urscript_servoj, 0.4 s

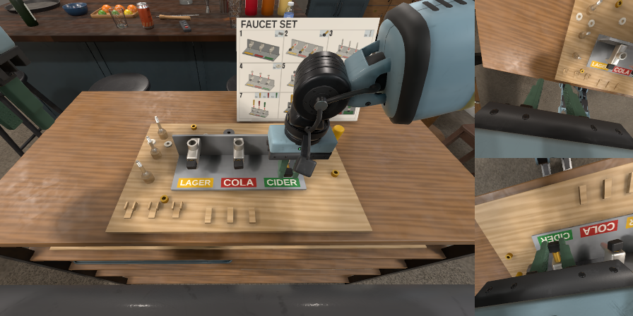R joints 146 28 -120 116 -71 66 76, 427 -114 88, 0 0 -100, -1 100 0, 21. L joints 152 63 -99 113 -65 104 -127, 408 316 253, 0 0 -100, 0 -100 0, 40. Torso joints 416. Base. Head 0 51. Camera 185 0 437, 63 0 -78, 0 -100 0
servoj([2.5519, 0.4861, -2.1006, 2.0226, -1.2376, 1.1562, 1.3344]) # right
rq_move(206) # right
servoj([2.6610, 1.0922, -1.7352, 1.9804, -1.1358, 1.8225, -2.2201]) # left
rq_move(162) # left
set_torso([0.416])
set_base([0.000, 0.000, 0.0000])
set_head([-0.0011, 0.8907])

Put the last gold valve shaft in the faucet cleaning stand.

servoj([2.5386, 0.4803, -2.0973, 1.9809, -1.2330, 1.1669, 1.3033]) # right
rq_move(255) # right
